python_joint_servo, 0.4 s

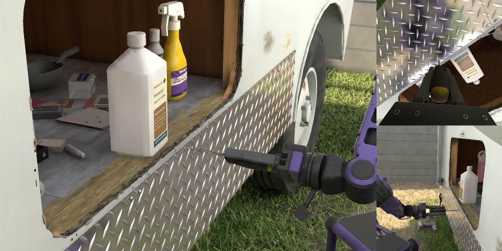R joints 13 107 36 120 -50 -87 -17, 358 348 -21, 71 70 0, -52 53 67, 28. Torso joints 57. Camera -585 794 461, 87 -32 -37, -35 -94 0
arm.servo_j([0.222, 1.861, 0.630, 2.103, -0.880, -1.511, -0.289])
arm.gripper.move(0.028)
torso.move(0.057)

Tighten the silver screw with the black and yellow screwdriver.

arm.servo_j([0.225, 1.863, 0.644, 2.097, -0.876, -1.493, 0.555])
arm.gripper.move(0.000)
torso.move(0.056)
